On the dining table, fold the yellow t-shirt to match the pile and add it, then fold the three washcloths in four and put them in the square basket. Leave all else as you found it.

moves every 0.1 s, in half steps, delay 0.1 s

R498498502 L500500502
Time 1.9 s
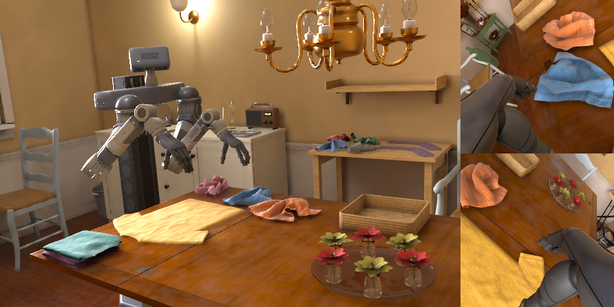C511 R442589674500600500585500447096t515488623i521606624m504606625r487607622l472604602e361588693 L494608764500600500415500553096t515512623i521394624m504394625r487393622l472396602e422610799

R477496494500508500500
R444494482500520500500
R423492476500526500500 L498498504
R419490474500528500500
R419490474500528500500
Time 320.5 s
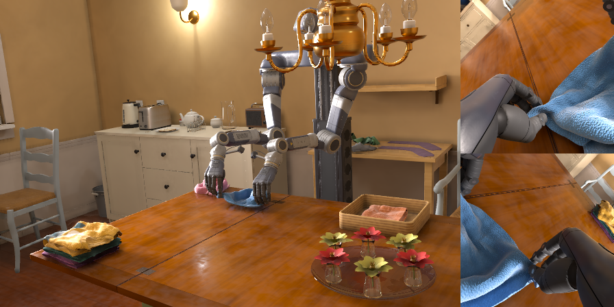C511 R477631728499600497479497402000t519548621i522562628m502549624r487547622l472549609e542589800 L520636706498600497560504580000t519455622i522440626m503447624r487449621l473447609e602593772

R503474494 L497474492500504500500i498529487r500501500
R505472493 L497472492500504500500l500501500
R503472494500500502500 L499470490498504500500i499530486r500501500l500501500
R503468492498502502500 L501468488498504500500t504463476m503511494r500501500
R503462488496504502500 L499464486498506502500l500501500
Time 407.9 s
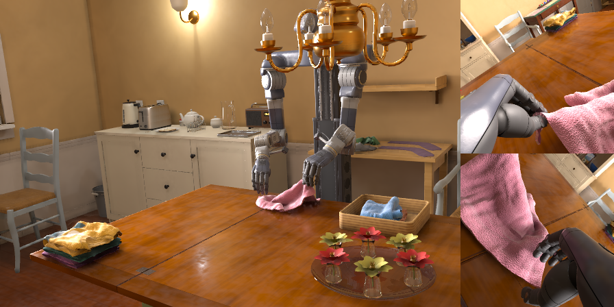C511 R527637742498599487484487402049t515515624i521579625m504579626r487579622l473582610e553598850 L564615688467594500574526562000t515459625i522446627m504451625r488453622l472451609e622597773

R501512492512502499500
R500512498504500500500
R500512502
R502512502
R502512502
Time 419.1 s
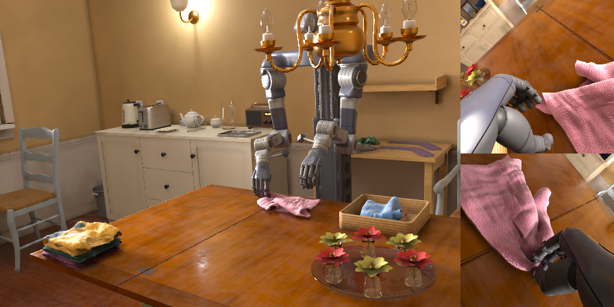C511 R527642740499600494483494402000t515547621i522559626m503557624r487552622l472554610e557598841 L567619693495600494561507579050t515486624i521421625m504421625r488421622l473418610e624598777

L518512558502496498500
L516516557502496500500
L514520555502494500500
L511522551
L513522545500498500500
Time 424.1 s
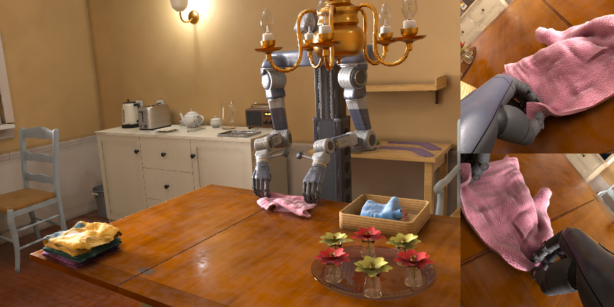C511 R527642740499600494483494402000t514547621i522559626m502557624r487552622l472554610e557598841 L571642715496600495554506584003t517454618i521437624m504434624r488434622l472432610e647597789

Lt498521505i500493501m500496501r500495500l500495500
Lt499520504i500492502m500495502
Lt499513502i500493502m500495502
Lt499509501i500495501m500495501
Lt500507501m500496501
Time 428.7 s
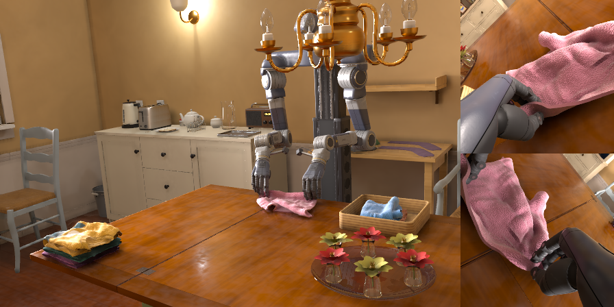C511 R526637740498600494482494402000t514547621i522559626m502557624r487552622l472554610e557598840 L570638715497600495556506583000t515451620i521439626m505442625r488448622l472446609e646597789

R498476496500502500500 L495474494498504500500
R496474496498502500500 L493474495
R495470494498502502500e512496483 L493472495500502500500
R495470494500502502500 L493468493
R497468494500502502500 L493468491498502500500
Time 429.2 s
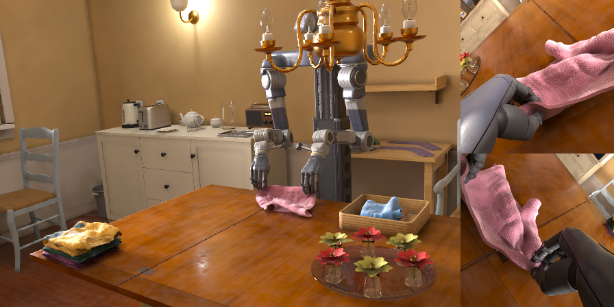C511 R525630738497600494480493402000t514547621i522559626m502557624r487552622l472554610e559598837 L569631713497600494558506581000t515451620i521439626m505442625r488448622l472446609e643598787

R491464493498504502500 L491466489498504502500
R489462491498504500500 L489462487498504502500
R487460487498504500500 L486458483498504500500
R484456484498506502500 L482456480498506500500
R482454480498506502500 L479454476
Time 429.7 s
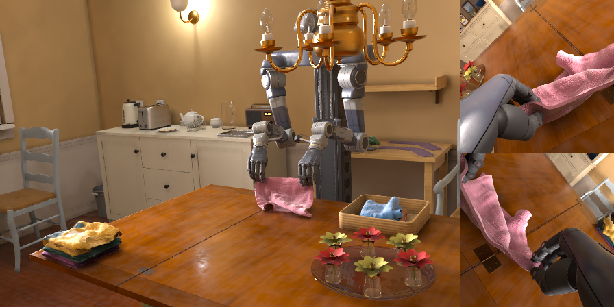C511 R523621735496600493477492403000t514547621i522559626m502557624r487552622l472554610e561596830 L566621709496600493560508579000t515451620i521439626m505442625r488448622l472446609e636598784

R480454478498506500500 L479454474498504500500
R479454476498504500500 L477452474496504502500
R477452476498504502500 L475452474496504502500e443494474
R475450476498506502500 L475452472498504500500e439490472
R477452476498506500500 L473452473498506500500
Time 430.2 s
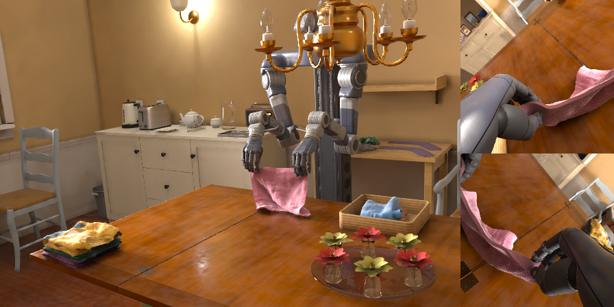C511 R517608728494599491472490405000t514547621i522559626m502557624r487552622l472554610e563592817 L560608701494599491564511576000t515451620i521439626m505442625r488448622l472446609e623598777

R479456476498506500500 L475454472
R480458478496506502500 L477458474498504502500
R480458480e500474458 L479458476496504502500
R482460480498504502500 L480460478496504502500
R482462480498504502500 L480462478498504500500
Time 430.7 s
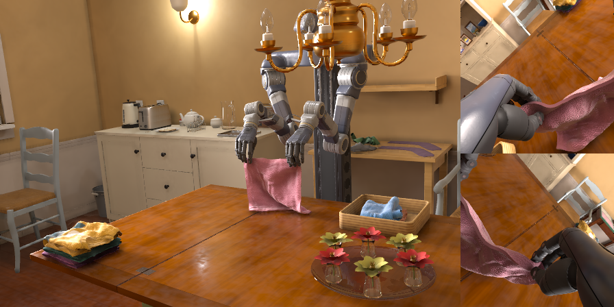C511 R510596721493599490467488406000t514547621i522559626m502557624r487552622l472554610e563585804 L552596693493599490567513573000t515451620i521439626m505442625r488448622l472446609e609594768

R480464480498504500500 L478464478498504500500
R480464480498504500500 L478464478
R482466482498504500500 L480466478498502502500
R484466484496504502500 L482466478498504502500
R484468482496504502500 L482468480498504502500
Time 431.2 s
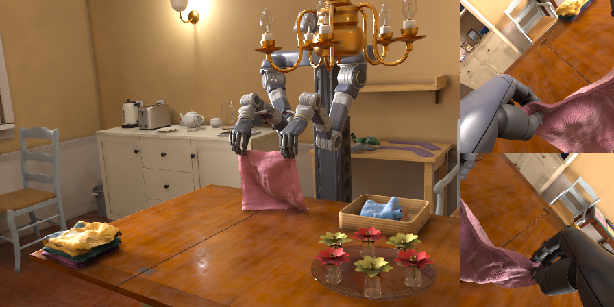C511 R505586715492599489464486408000t514547621i522559626m502557624r487552622l472554610e561578795 L546586686492599488569514571000t515451620i521439626m505442625r488448622l472446609e600588760

R484470484498504500500 L482470482
R484472484498504500500 L482472482498502500500
R484474486 L482474484496504500500
R486476485498504502500 L484476484
R487478487 L486476485498502502500
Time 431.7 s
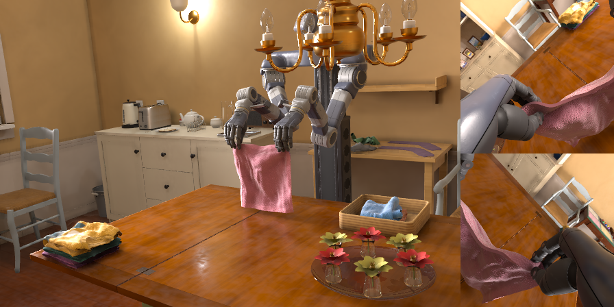C511 R500578710491599487461484409000t514547621i522559626m502557624r487552622l472554610e558572789 L541578680491599487571516569000t515451620i521439626m505442625r488448622l472446609e594582754

R489478489498502500500 L488478485
R489480489498502500500 L489480487498502500500
R489482491 L487482489498502500500
R491488495500502500500 L491488493
L498494498
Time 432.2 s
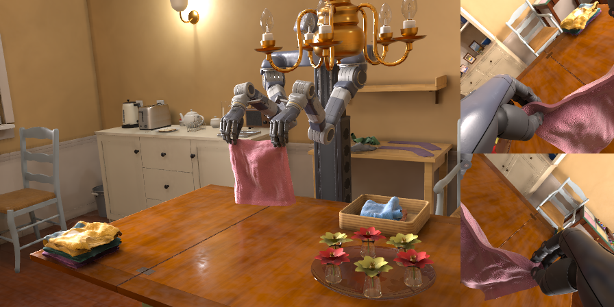C511 R497573706489598486459483410000t514547621i522559626m502557624r487552622l472554610e555568785 L537573675490598486572517567000t515451620i521439626m505442625r488448622l472446609e591577749

hold
hold
R502498502
hold
hold
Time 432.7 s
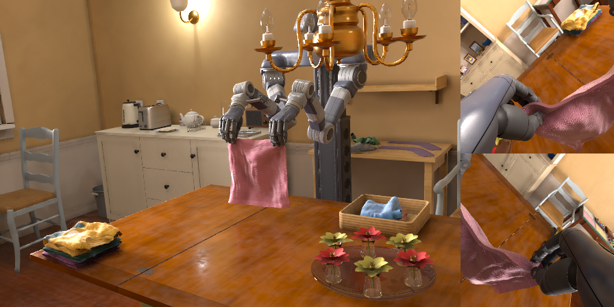C511 R496573705489599486459483411000t514547621i522559626m502557624r487552622l472554610e555567785 L537572675490598486572517567000t515451620i521439626m505442625r488448622l472446609e591577749

hold
hold
hold
hold
hold
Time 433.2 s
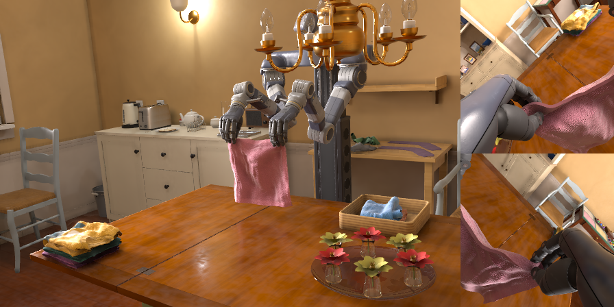C511 R496572705489598486459483411000t514547621i522559626m502557624r487552622l472554610e555567785 L537573675490598486572517567000t515451620i521439626m505442625r488448622l472446609e591577749

hold
hold
hold
hold
hold
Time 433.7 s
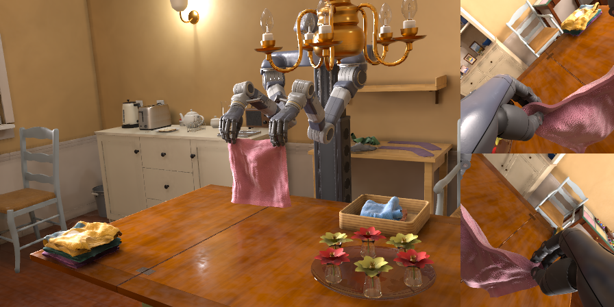C511 R496572705489598486459483411000t514547621i522559626m502557624r487552622l472554610e555567785 L537573675490598486572517567000t515451620i521439626m505442625r488448622l472446609e591577749

hold
hold
hold
hold
hold
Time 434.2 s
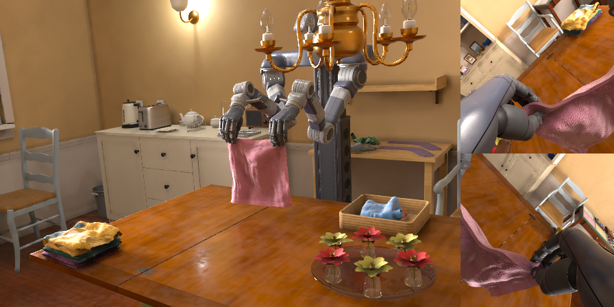C511 R496573705489598486459483411000t514547621i522559626m502557624r487552622l472554610e555567785 L537573675490598486572517567000t515451620i521439626m505442625r488448622l472446609e591577749

hold
hold
hold
hold
hold
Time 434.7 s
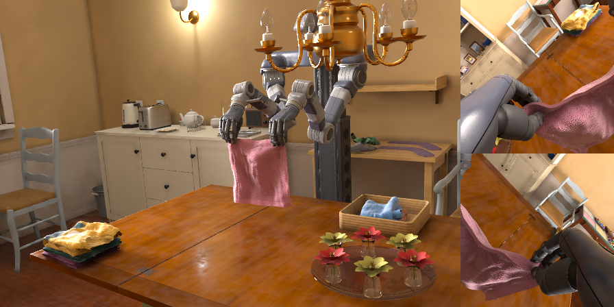C511 R496573705489598486459483411000t514547621i522559626m502557624r487552622l472554610e555567785 L537573675490598486572517567000t515451620i521439626m505442625r488448622l472446609e591577749

hold
hold
hold
hold
hold
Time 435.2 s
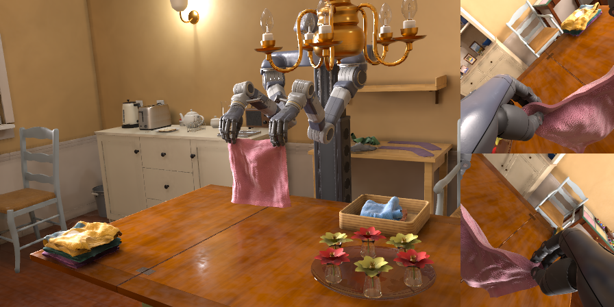C511 R496573705489598486459483411000t514547621i522559626m502557624r487552622l472554610e555567785 L537573675490598486572517567000t515451620i521439626m505442625r488448622l472446609e591577749

hold
hold
hold
hold
hold
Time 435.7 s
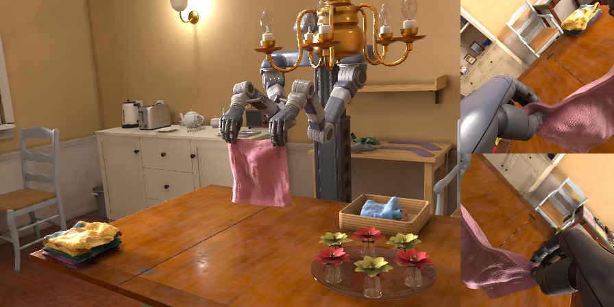C511 R496573705489598486459483411000t514547621i522559626m502557624r487552622l472554610e555567785 L537573675490598486572517567000t515451620i521439626m505442625r488448622l472446609e591577749

R500506504 L500504502
R502512504498500500500 L500512504
R502516502 L500516504
R502516502498500502500e507506505 L502516504498502502500
R503518506 L502518504
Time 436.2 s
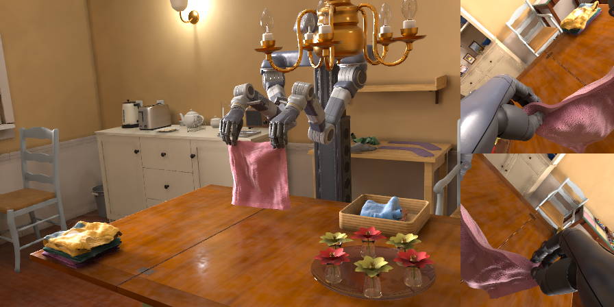C511 R497575705489598485459482411000t514547621i522559626m502557624r487552622l472554610e555569786 L537575675490598486572517567000t515451620i521439626m505442625r488448622l472446609e591578750

R503520506 L502520504498500502500
R503520506498500500500 L503520506
R503522506496500502500 L503522508498500500500
R503522508 L505522508498500502500
R505522510 L505522508498500502500
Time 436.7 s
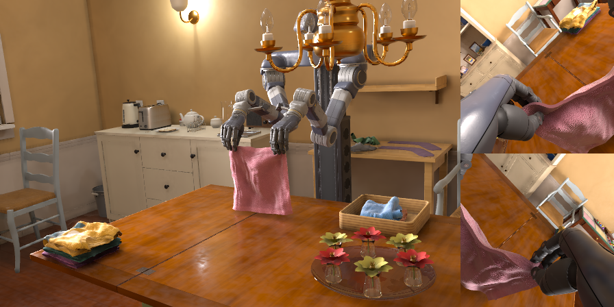C511 R497581706488598484459480411000t514547621i522559626m502557624r487552622l472554610e557572789 L537581675488598484572519566000t515451620i521439626m505442625r488448622l472446609e595582753

R507522511498502500500 L507522511
R509524513496502502500 L510522515496500502500
R514522519 L516522518
R521522524498500502500 L519522524496500502500
R523522530498500502500 L521522528
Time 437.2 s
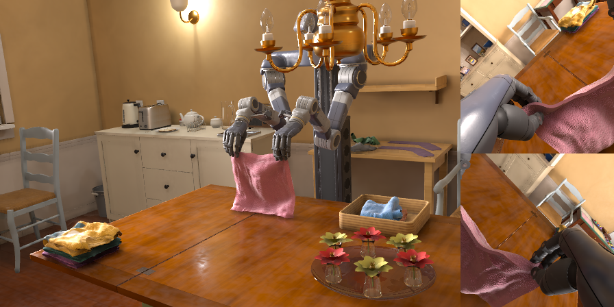C511 R499588709486597482459478412000t514548621i522559626m502557624r487552622l472554610e559578795 L540588678486597482572522566000t515451620i521439626m505442625r488448622l472446609e600587758

R523524532498500502500 L523524532498500502500
R523524532496500502500 L526524534
R525524532 L526524534498500500500
R525526532e512524541 L525526532
R523528532e513522543 L525528530
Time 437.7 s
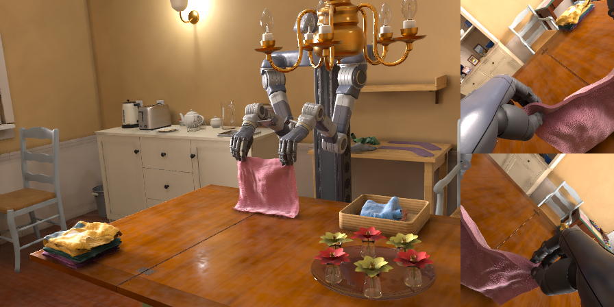C511 R506594717484597480459475412000t514548621i522559626m502557624r487552622l472554610e563587807 L546594686485597480571525566000t515451620i521439626m505442625r488448622l472446609e609593766

R525530532e507522548 L525530532
R526532534500500500500e503522550 L525530532
R526532534 L526532534
R526532534 L526532534
R526530534 L526530534
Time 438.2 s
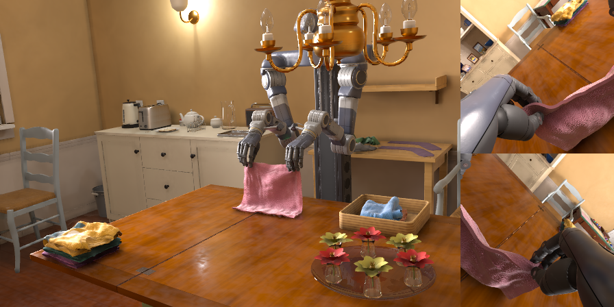C511 R512603725484597479460474412000t514548621i522559626m502557624r487552622l472554610e564593821 L553603695485597480571525566000t515451620i521439626m505442625r488448622l472446609e621597775

R525530532 L526530534
R523528532 L523528532
R523528530 L523526530
R523524528 L523524528
R523524528 L521524528
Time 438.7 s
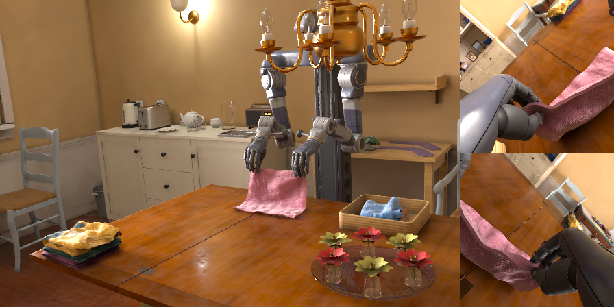C511 R519611734484597479459475412000t514548621i522559626m502557624r487552622l472554610e560597836 L560611703485597480571525566000t515451620i521439626m505442625r488448622l472446609e634598783

R521522526 L519522526
R519522526 L521522526
R519520524 L521520524
R518518522 L518518522
R518518520 L516518520
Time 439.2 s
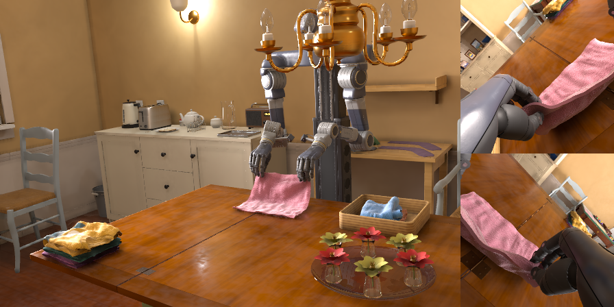C511 R524618741484597479459475412000t514548621i522559626m502557624r487552622l472554610e554598848 L565618710485597480571525566000t515451620i521439626m505442625r488448622l472446609e645597789

R516516520 L514516521
R514514519 L514514519498500502500
R514514517 L514514517
R512512517 L514512517500500500500
R511508513 L511508513
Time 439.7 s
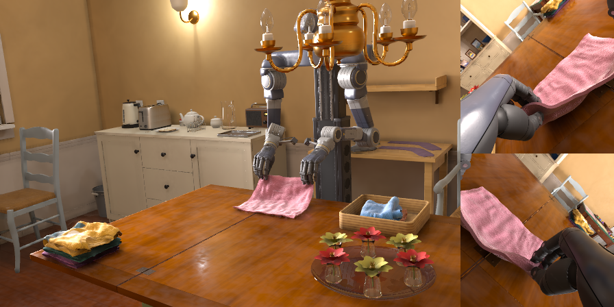C511 R528622746484597479459475412000t514548621i522559626m502557624r487552622l472554610e548598856 L569622715484596479571526565000t515451620i521439626m505442625r488448622l472446609e653595793

R507504507 L505504508
R502502504
hold
hold
hold
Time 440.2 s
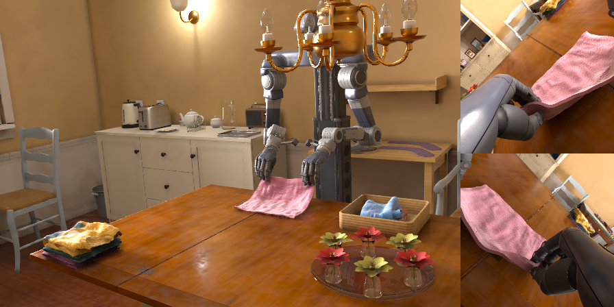C511 R530624747484597479459475412000t514548621i522559626m502557624r487552622l472554610e546597858 L570624717484597479571526565000t515451620i521439626m505442625r488448622l472446609e655594794

R498494496 L498496498
R493490491502498498500 L495492492502500498500
R491490489504498498500 L493490489504498498500
R489490487504500498500 L491490487504498498500
R488490485504500498500 L491490487504500498500
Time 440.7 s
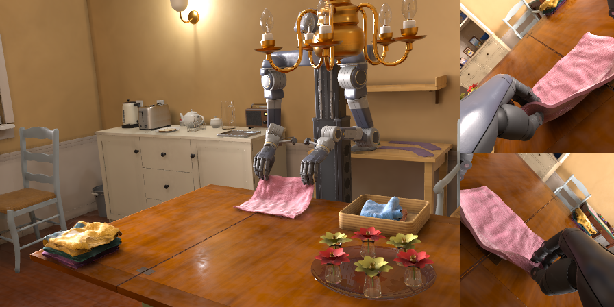C511 R528622745486597481460477411000t514548621i522559626m502557624r487552622l472554610e549598855 L569622715486597481571523567000t515451620i521439626m505442625r488448622l472446609e652595793

R488490485504498498500 L491488487504500498500
R488490483504498498500 L488490485504498496500
R486490483504500498500 L486492483504498496500
R486492481504500496500 L486492481504498498500
R484494482504498496500 L488494481506498497500
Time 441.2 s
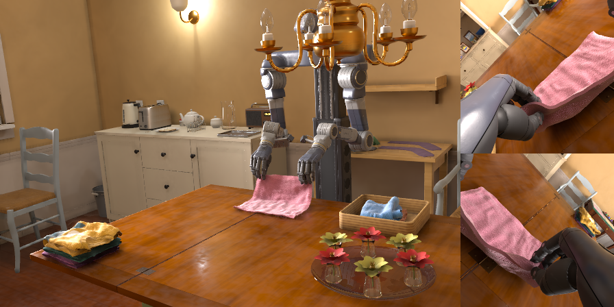C511 R525620740489598485460482410000t514547621i522559626m502557624r487552622l472554610e555598846 L566620710489598485571518568000t515451620i521439626m505442625r488448622l472446609e644597788

R484496482506500495500e529494451 L486496481506498495500
R484498480506500497500e531492447 L486496479506500495500
R486498477506500497500e523488447 L486498479506500495500
R484500480506500495500 L484500480506500495500
R484500478506500495500 L482500478506500495500
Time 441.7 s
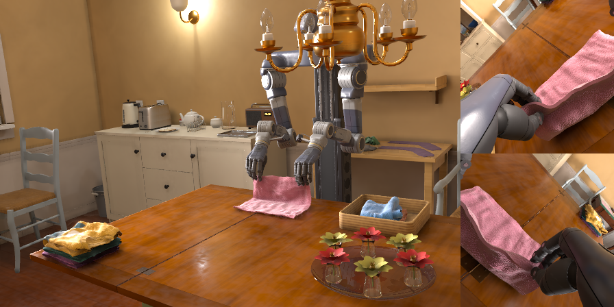C511 R520620734493599490460488409000t514547621i522559626m502557624r487552622l472554610e563597832 L562620704493599490571512570000t515451620i521439626m505442625r488448622l472446609e633599782

R482500478508500495500 L482500478506500495500
R482502478508500495500 L484500478506500495500
R484502478506500495500 L484502478508500495500
R486502477506500495500 L484502478508500495500e453492477
R484504480506500495500 L484504478506500495500
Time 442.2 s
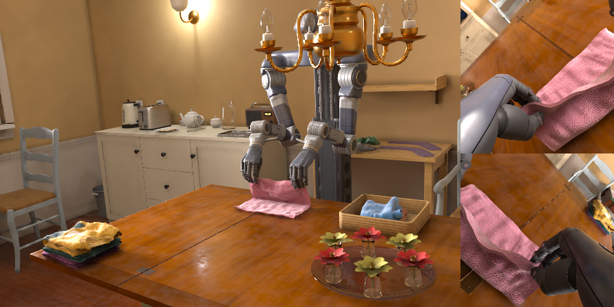C511 R516620728498600497460496408000t514547621i522559626m502557624r487552622l472554610e564592819 L557620698498600497571503570000t515451620i521439626m505442625r488448622l472446609e622597775

R482506480506500495500 L482506480506500495500
R482508478506500497500 L484508478506500495500
R484512478506500497500 L484512478504500496500
R484516480506500495500 L484516480504500496500
R486516481506500495500 L484518480506500497500
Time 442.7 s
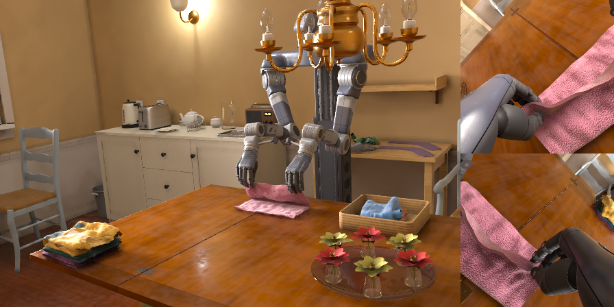C511 R511623721502600503460503408000t514547621i522559626m502557624r487552622l472554610e562587808 L552623691502600503571496570000t515451620i521439626m505442625r488448622l472446609e612595769

R486518481504500498500 L484516482506500497500
R486518481504502498500 L486516483504500496500
R486518485504502496500 L488518483504500496500
R491516487504500496500 L491518487504500498500
R491516489504500498500 L491516489504500498500m500512494
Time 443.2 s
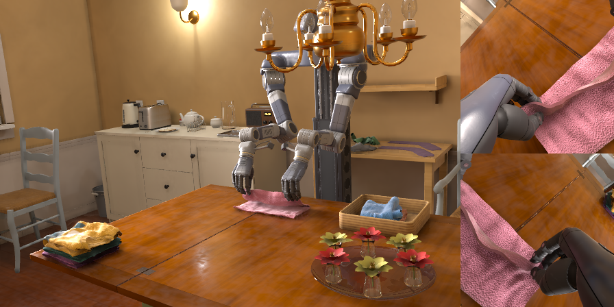C511 R507629716506600508460509409000t514547621i522559626m502557624r487552622l472554610e558583800 L548629686506600508571490570000t515451620i521439626m505443625r488448622l472446609e606591763

R491516489 L491514489
R493516491502500500500 L493514491
R493516493502500498500 L493516493502500498500
R495514492502500498500 L493516493
R495514492 L495514494502500500500
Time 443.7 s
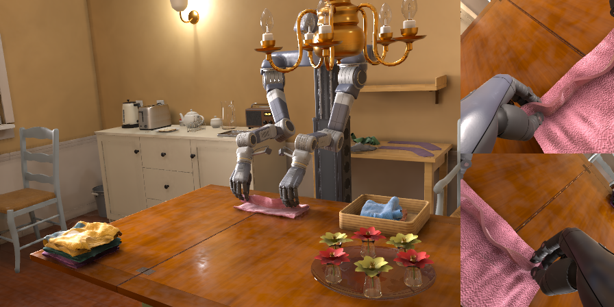C511 R505634713507599510460512409000t514547621i522559626m502557624r487552622l472554610e554580796 L546634683508599510571487569000t515451620i521439626m504443625r488448622l472446609e603589759

R495514494502500500500 L495514494502500500500
R496514498 L495512494
R496512496502500498500 L498512496502500498500
R498510496 L498512498
R498508498 L498508498
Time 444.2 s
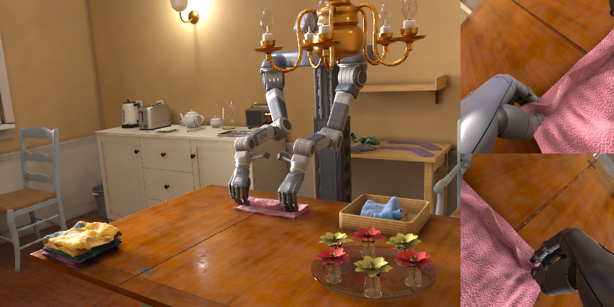C511 R504638711509599512461515409000t514547621i522559626m502557624r487552622l472554610e551578794 L545638681509599513571485569000t515451620i521439626m504443625r488448622l472446609e602587757

R500506502 L500504500
R500500502500500500500 L500500502
hold
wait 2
R500498500t506529483i498476489m502490496r500501500l500501500 L500498500t505473483i498526489m501510495r500499500
R500496498t503512495i498487495m502496499r500505500l500505500 L498496498t502490495i499515495m500504498r500496500l500496500
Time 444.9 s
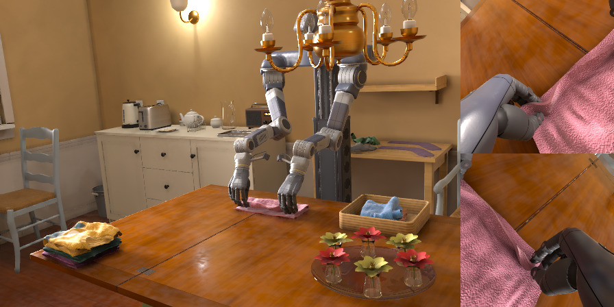C511 R503639711509599513461515409000t514547621i522559626m502557624r487552622l472554610e550577793 L545639681509599512571485569000t515451620i521439626m504443625r488448622l472446609e601587756

R498496498t501491502i499499498m502503500r500509500l500508500 L496496498t500510503i499503499m500498500r500492500l500494500
R498498498t501486503i500501499m501503501l500508500 L498498498t499515504i498500499m500498500l500493500
R498498498t500480504i499503499m501507501r500507500l500507500 L498498498t500521504i498496499m500494500r500492500l500493500
R498498498t499483503m501506501 L498498498500500500500i499497499m500497500r500497500
R498498498t500489501i499505500m501509501r500505500l500505500 L498498498i500495500m500494500r500495500l500494500
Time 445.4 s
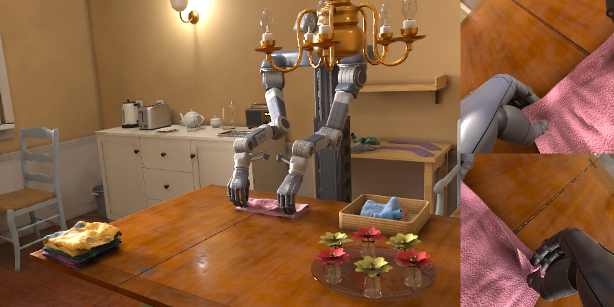C511 R503639709509599513461515409015t515532624i521563625m504561625r487562621l472564610e549576792 L544639680509599513571485569015t515468624i521438625m504438625r488438622l472437609e601586755

R500498498t500497500m501508501l500504500 L496498498t500502500m500497500
R500498498t500499499i499504499m501509500r500505500l500505500 L496498498t500502500i501495500m500495500r500495500l500495500
R498498498t500499500i499503499m501509500r500505500l500505500 L498498498t500502500i500496500r500496500l500496500
R498498498t500498500i499503499m501509500l500504500 L498498498t500504500i500495500m500496500r500495500l500495500
R500498496t500496500i499503499m500509500r500505500l500505500 L498498498m500497500
